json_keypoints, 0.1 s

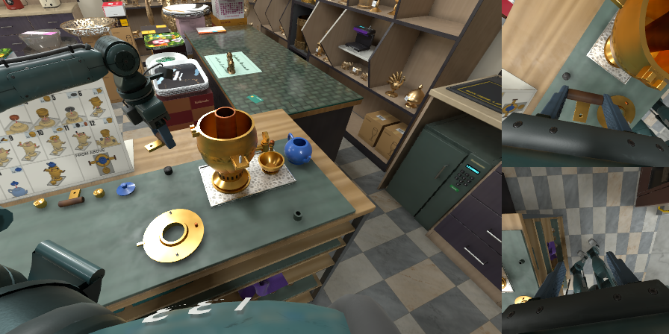R 335 -288 312, -1 0 -100, -57 -82 0, 72. L 454 426 190, 16 -6 -99, -39 -92 -1, 59. Base. Head 23 44. Camera 104 33 544, 66 28 -69, 39 -92 0
{"right": {"points": [335.6, -288.0, 431.7, 361.0, -250.2, 311.5, 308.9, -325.9, 311.8]}, "left": {"points": [434.7, 433.8, 307.9, 438.5, 390.1, 189.4, 469.4, 462.7, 189.9]}, "base": [0.0, 0.0, 0.000], "head": [0.406, 0.769]}

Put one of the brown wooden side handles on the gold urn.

{"right": {"points": [336.1, -288.3, 431.4, 361.4, -250.5, 311.3, 309.4, -326.1, 311.5]}, "left": {"points": [475.1, 427.4, 329.9, 487.2, 389.6, 211.4, 503.4, 456.8, 211.9]}, "base": [0.0, 0.1, 0.000]}
